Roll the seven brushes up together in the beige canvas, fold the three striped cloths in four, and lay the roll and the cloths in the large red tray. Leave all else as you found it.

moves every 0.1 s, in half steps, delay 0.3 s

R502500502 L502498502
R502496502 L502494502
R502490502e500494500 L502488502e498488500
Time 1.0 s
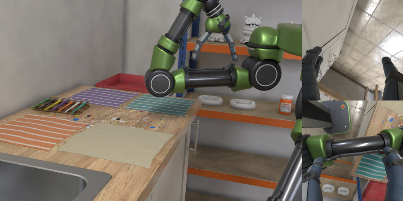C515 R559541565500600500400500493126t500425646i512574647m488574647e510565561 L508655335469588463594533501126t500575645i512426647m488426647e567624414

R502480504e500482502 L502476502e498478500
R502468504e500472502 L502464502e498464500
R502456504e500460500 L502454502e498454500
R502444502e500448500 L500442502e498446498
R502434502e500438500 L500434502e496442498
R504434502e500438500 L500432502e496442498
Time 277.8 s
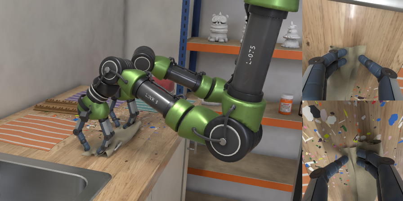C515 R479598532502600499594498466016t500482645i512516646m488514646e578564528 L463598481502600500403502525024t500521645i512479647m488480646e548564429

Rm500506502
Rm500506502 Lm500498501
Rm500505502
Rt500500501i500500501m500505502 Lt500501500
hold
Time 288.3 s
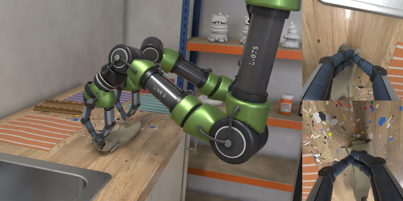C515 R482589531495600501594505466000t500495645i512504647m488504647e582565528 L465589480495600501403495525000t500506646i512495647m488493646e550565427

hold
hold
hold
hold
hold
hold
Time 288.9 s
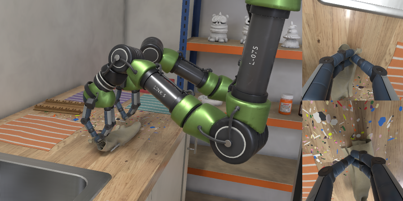C515 R482589531495600501594505466000t500495645i512504647m488504647e582565528 L465589480495600501403495525000t500506646i512495647m488493646e550565427

hold
hold
hold
hold
hold
hold
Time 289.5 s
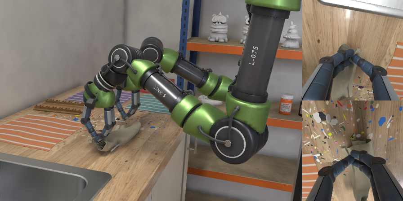C515 R482589531495600501594505466000t500495645i512504647m488504647e582565528 L465589480495600501403495525000t500506646i512495647m488493646e550565427

hold
hold
hold
hold
hold
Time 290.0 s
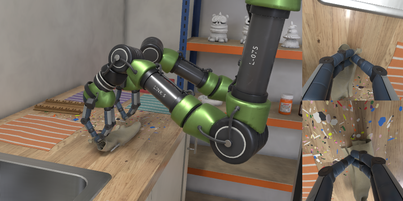C515 R482589531495600501594505466000t500495645i512504647m488504647e582565528 L465589480495600501403495525000t500506646i512495647m488493646e550565427

hold
hold
hold
hold
R502500500500500498500 L500502500
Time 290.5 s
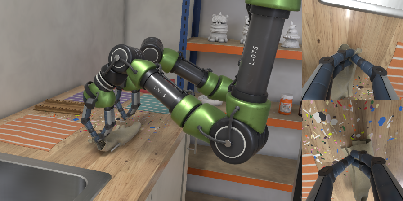C515 R482589531495600501594505466000t500495645i512504647m488504647e582565528 L465589480495600501403495525000t500506646i512495647m488493646e550565427

R500500498500500494500 L498506500
R496502498497500490500 L496512500500500498500
R494504498495500486500 L494516502500500496500
R494506498495500484500 L492520503498500494500
R492504499495500482500 L490520503
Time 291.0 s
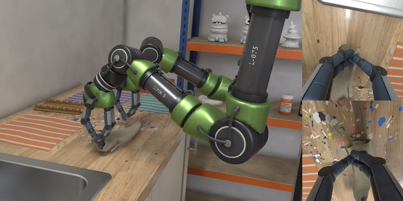C515 R482589531496600501594504466000t500495645i512504647m488504647e581565528 L465589480495600501403495525000t500506646i512495647m488493646e550565427

R494504498495500482500 L490520503498500496500
R494504498495500482500 L490520503500500496500
R494504498495500482500 L492520503500500496500
R492504499495500484500 L492520503500500496500
R494504498495500486500 L494516502500500496500
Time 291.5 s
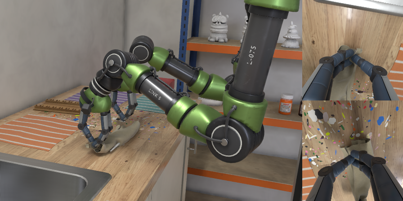C515 R480590531507600498594492466000t500495645i512504647m488504647e574564528 L463593481499600500403499525000t500506646i512495647m488493646e548564429

L496510502
hold
R502498500500500498500
hold
hold
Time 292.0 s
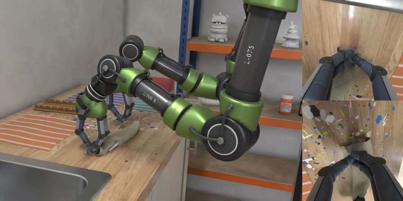C515 R479591530518598494592481466000t500495645i512504647m488504647e567562528 L462597482502600500403502525000t500506646i512495647m488493646e546564430

L500500500
hold
hold
Lm500512494
Rt500497500i500503500m500503500 Lt500489493i500509495m500507496
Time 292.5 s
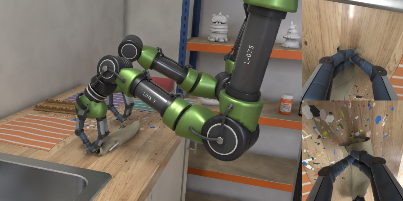C515 R479591530519598494592480466000t500495645i512504647m488504647e566562528 L461597482502600500403502525000t500506646i512495647m488493646e546564430

Rt500489500i500511500m500511500 Lt500504498i500496498m500495499
Rt500483500i500514500m500517500 Lt500516499i500485499m500486500
Rt500484500i500515500m500516500 Lt500518500i500483500m500484501
Rt500490500 Lt500515501
Lt500506501m500494501
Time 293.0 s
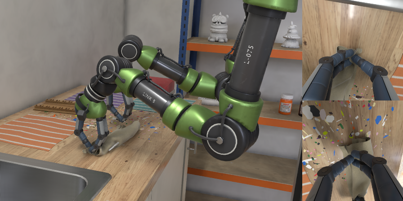C515 R479591530519598494592480466000t500492645i512507646m488506647e566562528 L461597482502600500403502525000t500506645i512494647m488493646e546564430

Li500498500
hold
hold
hold
hold
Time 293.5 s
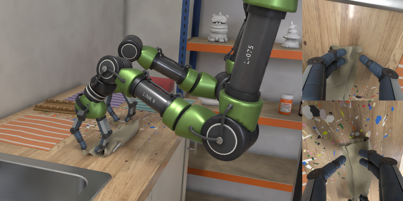C515 R479591530519598494592480466028t500477645i512521646m488522647e566562528 L461597482502600500403502525029t500523646i512478647m488478647e546564430

L502494500498500498500
L502488500
L502482502498500496500
L502476502498500496500m500501500
R502496500 L504474504497500492500
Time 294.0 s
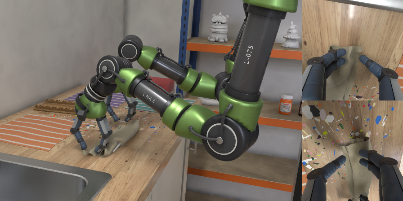C515 R479591530519598494592480466028t500477645i512522646m488522647e566562528 L461597482502600500403502525029t500523646i512478647m488478647e546564430

L502472504497500488500
L504472504495500484500
L506474504495500480500
L506478504495500482500
L508482503495500484500
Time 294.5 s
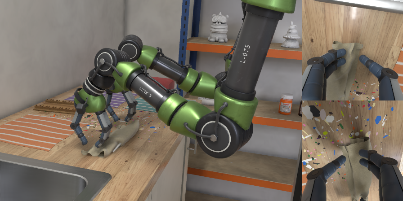C515 R479591530519598494592480466028t500477645i512522646m488522647e566562528 L462593482506600498403507525028t500523646i512478647m488478647e543564432

R502498498
L504492500498500494500
L502496500
hold
hold
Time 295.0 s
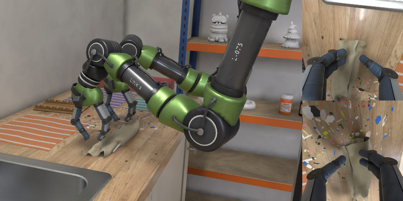C515 R479591530519598494592480466028t500477645i512522646m488522647e566562528 L463589483518598494405519525028t500523646i512478647m488478647e536562436

R496498498502500506500 L498500504502500506500
R490498499505500512500 L495500508505502512500
R484498497505498520500 L489500515505502520500
R480498495508498526500 L487500519508502526500
R478500493510496531500 L485500521510502529500
